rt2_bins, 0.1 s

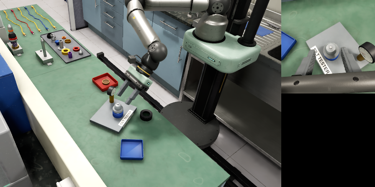R 598 61 106, 68 -1 -73, -3 -100 -1, 51. Camera 1043 663 768, -50 -57 -65, -79 61 7

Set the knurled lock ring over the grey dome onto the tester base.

0 123 132 126 130 141 124 133
